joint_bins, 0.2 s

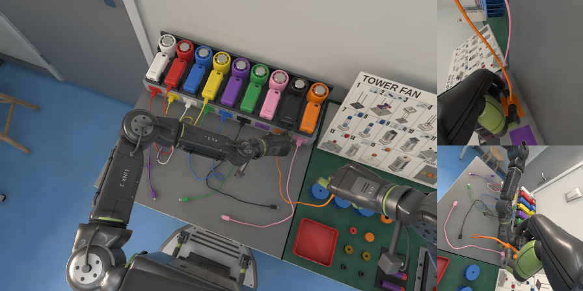R joints 121 69 -85 115 124 -77 -28, 368 -214 306, 18 -3 -98, 22 98 1, 1, tips 18 35 107, 18 58 108, 7 45 63, -10 43 56, -22 42 51. L joints 89 14 -115 91 12 -30 25, 571 -87 33, 81 -1 -59, 3 100 1, 5, tips 19 -32 107, 18 -59 108, 7 -45 63, -10 -43 56, -22 -41 51. Torso joints 343. Base. Camera 176 1 951, 30 10 -95, 35 -94 1

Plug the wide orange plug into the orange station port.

128 128 128 128 128 128 128 1 128 128 128 128 128 128 128 128 128 128 128 128 128 128 128 127 127 129 126 127 128 128 0 128 128 128 128 128 128 128 128 128 128 128 128 128 128 128 128 128 128 128
